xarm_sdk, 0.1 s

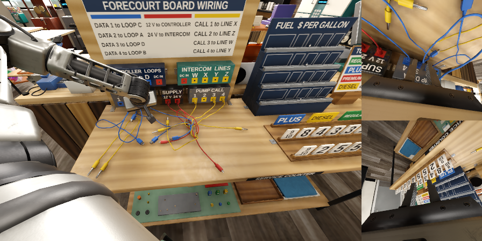R 445 -330 241, 64 0 -77, 0 100 0, 27. L 421 440 106, 37 50 -78, -80 59 0, 24. Base. Head 32 43. Camera 111 43 472, 62 38 -68, 52 -85 0
right.set_servo_cartesian([444.9, -329.9, 241.2, -180.0, 39.8, 179.9])
right.set_gripper_position(212)
left.set_servo_cartesian([421.1, 440.3, 105.5, -179.7, 38.5, -126.2])
left.set_gripper_position(183)
base.move(0.0, 0.0, 0.0)
head.move(31.6, 43.0)

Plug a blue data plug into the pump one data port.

right.set_servo_cartesian([444.8, -329.9, 241.3, -180.0, 39.8, 179.9])
left.set_servo_cartesian([425.7, 453.4, 87.3, -179.9, 38.1, -124.5])
base.move(0.1, 0.0, 0.0)
head.move(31.4, 43.0)
